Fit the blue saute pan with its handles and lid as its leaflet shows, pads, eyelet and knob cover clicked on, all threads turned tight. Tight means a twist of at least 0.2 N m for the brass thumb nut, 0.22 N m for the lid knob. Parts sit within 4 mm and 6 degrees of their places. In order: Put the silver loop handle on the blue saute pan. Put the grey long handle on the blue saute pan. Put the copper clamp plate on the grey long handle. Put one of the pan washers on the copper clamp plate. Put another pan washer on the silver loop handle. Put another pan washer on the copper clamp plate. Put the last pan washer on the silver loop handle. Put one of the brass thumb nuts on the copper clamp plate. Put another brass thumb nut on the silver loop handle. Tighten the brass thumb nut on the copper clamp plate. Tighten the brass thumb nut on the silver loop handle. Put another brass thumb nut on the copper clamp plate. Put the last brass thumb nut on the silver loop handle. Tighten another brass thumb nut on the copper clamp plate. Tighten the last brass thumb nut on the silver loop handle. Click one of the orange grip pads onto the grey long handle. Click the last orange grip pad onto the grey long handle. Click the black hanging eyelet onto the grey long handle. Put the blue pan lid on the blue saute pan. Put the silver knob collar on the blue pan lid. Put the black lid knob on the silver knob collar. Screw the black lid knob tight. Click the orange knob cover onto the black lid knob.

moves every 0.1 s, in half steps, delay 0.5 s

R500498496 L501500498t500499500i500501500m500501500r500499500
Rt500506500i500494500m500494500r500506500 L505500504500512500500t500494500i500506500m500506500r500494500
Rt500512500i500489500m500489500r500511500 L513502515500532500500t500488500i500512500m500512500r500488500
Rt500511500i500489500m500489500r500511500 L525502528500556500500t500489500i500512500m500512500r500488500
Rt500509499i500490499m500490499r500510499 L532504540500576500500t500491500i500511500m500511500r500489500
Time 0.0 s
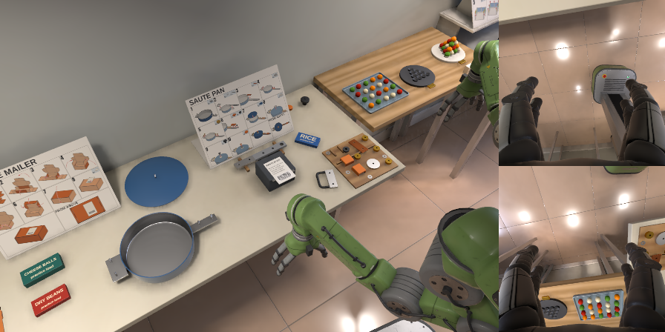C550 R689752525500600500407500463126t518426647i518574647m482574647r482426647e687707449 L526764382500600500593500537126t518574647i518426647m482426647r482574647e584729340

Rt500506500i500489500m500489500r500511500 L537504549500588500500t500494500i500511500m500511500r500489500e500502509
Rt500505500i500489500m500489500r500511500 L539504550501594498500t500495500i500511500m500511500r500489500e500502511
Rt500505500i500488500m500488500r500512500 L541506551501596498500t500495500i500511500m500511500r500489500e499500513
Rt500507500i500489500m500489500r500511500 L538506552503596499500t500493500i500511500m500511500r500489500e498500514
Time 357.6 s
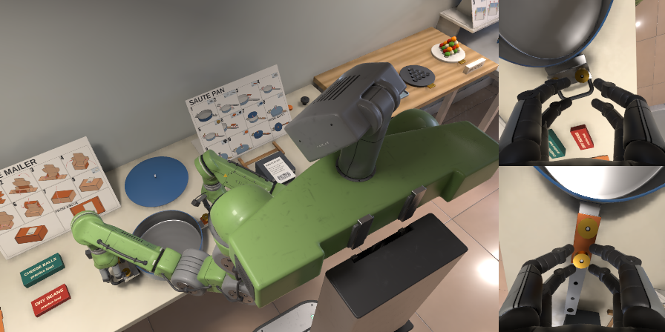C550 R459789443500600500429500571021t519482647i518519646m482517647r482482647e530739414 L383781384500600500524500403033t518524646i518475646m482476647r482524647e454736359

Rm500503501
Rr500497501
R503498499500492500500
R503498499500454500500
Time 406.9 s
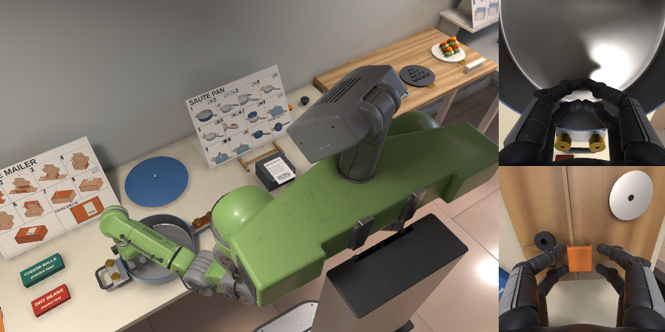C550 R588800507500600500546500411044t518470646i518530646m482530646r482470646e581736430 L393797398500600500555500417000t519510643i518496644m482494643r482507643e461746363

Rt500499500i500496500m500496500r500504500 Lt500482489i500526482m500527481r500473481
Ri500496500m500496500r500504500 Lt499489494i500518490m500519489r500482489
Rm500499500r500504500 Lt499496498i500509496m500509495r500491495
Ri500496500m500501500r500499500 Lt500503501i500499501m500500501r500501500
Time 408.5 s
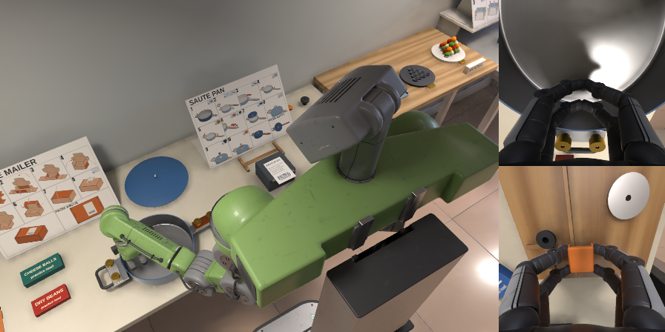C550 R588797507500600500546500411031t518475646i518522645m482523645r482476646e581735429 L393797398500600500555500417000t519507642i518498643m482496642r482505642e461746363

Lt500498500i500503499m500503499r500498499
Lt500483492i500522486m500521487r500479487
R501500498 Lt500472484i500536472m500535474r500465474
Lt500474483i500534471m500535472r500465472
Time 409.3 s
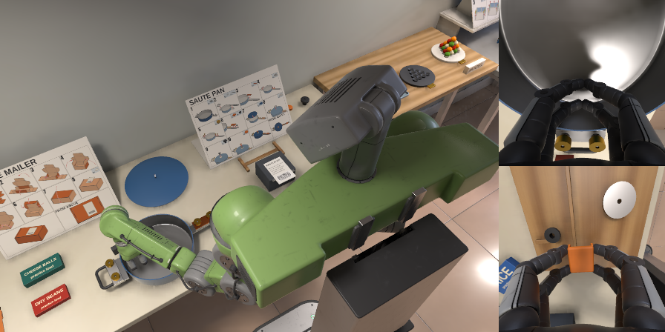C550 R588791507500600500546500411031t518475646i518522645m482523645r482476646e581733430 L393797398500600500555500417000t519508643i518498643m482495643r482506643e461746363

Lt500504501i500496502m500496502r500503502
Lt500504501
Li500498501m500499501
R499490497 Lt500489495i500516491m500517491r500483491
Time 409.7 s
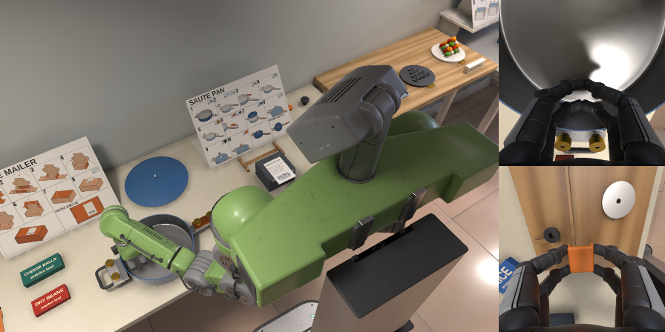C550 R588791506500600500546500411031t518475646i518522645m482523645r482476646e581733429 L393797398500600500555500417000t519507643i518497643m482496642r482506642e461746363

R492468494 Lt500476487i500532477m500533478r500468478
R480446487 Lt500472483i500536471m500537471r500463472
R450438474500498500500 Lt500481489i500527481m500528481r500472481
R424444460 Lt500488493i500519488m500519488r500480488
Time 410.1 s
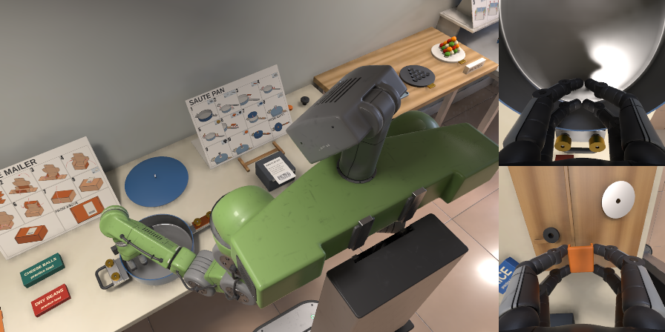C550 R588791506500600500546500411031t518475646i518522645m482523645r482476646e581733429 L393797398500600500555500417002t519512644i518494645m482492644r482508644e461746363

R405460452 Lt500495497i500510495m500510495r500490495
R399476447497498501500 Lt500502500i500500501m500501500r500499500
R395490445 Lt500504502i500496503m500497502r500503502
R394496447 Lt500504501i500496502
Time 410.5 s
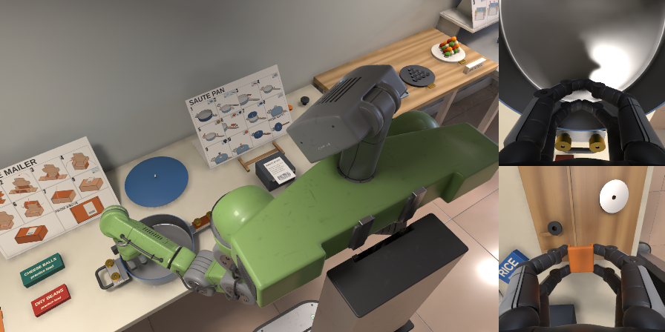C550 R585783505500600501546501411031t518475646i518522645m482523645r482476646e581731428 L393797398500600500555500417000t519507643i518498643m482496643r482505642e461746363

R394500447 Lt500501500i500499500m500500499r500499500
R395500445499498502500 Lt500486493i500519488m500520488r500481489
R393500444 Lt500474485i500534474m500534475r500466475
R393500444 Lt500474483i500534471m500536471r500464471
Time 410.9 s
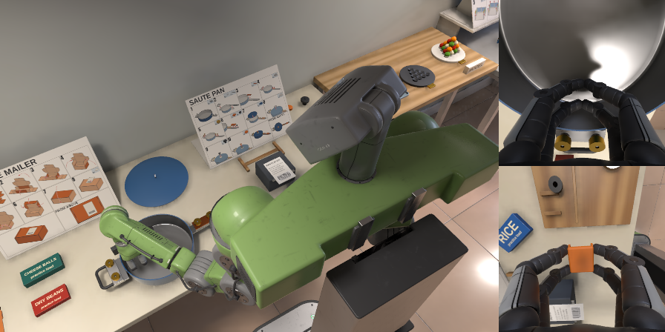C550 R565776495501600501547500412031t518475646i518522645m482523645r482476646e575730421 L393797398500600500555500417000t519510643i518497644m482494644r482507643e461746363

R395500445499498502500 Lt500481489i500526481m500527481r500472481
R395500445 Lt500488494i500518489m500519489r500481489
R395500445 Lt500495498i500509496m500510496r500490495
R396498448 Lt500502501i500499501m500500501r500499500
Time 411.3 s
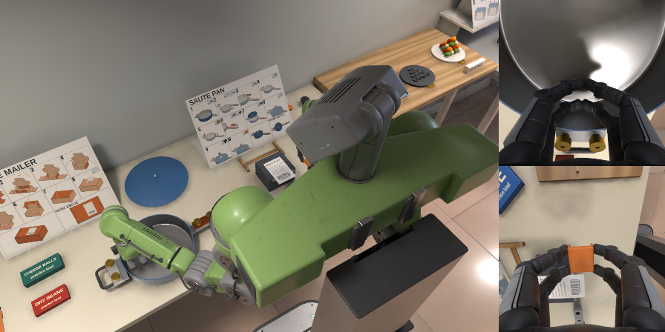C550 R543776484501600501548500412031t518475646i518522645m482523645r482476646e571731415 L393797398500600500555500417000t519509643i518498643m482495643r482506643e461746363

R395498445498498504500 Lt500505502i500496503m500496502r500503502
R395500445 Lt500504501i500496502
R395504445 Lt500501500i500499500m500501500r500499500
R398510449499498502500 Lt500486493i500519488m500520489r500480489
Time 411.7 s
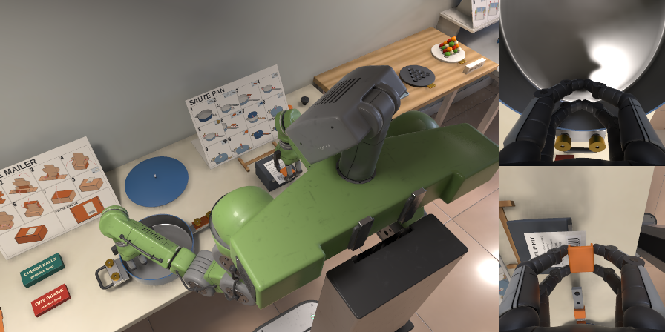C550 R520776473501600501549500413031t518475646i518522645m482523645r482476646e565733413 L393797398500600500555500417000t519508642i518498643m482496642r482506643e461746363

R403522451 Lt500474485i500534474m500534475r500465475
R418532458 Lt500474483i500534471m500536471r500464471
R449540471 Lt500481489i500526481m500528480r500472480
R478540486 Lt500488493i500518489m500519488r500481488
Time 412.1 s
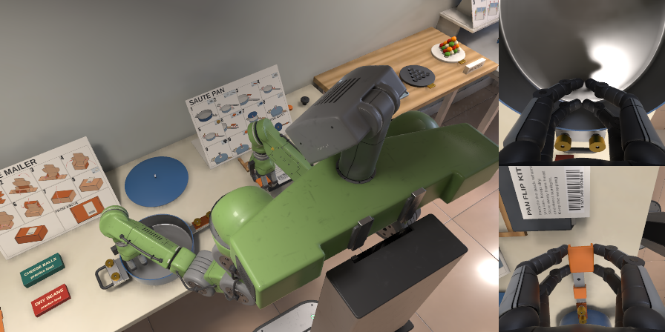C550 R498776462501600500550500413031t518475646i518522645m482523645r482476646e556733413 L393797398500600500555500417003t519512644i518494645m482492644r482508644e461746363

R495526496 Lt500495498i500509496m500510495r500490495
R501510498 Lt500502501i500499501m500501500r500499500
L503498499t500505502i500496503m500497502r500503502
R503502499 Li500496502
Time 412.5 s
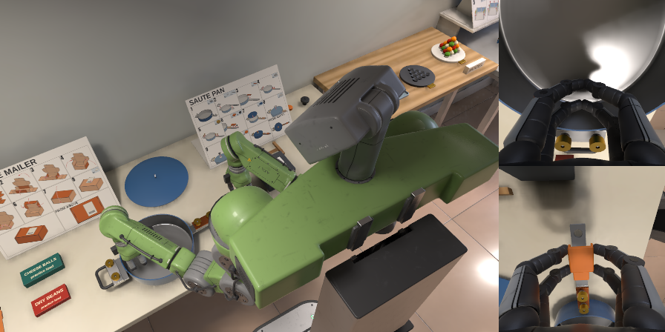C550 R479782453501600500551499414031t518475646i518522645m482523645r482476646e544734414 L393797398500600500555500417000t519507642i518498642m482496642r482505642e461746363

Lt500501500i500499501m500501500r500499500
Lt500486493i500519489m500519489r500480489
Lt500474485i500534474m500534475r500465475
Lt500474483i500535471m500536471r500464471
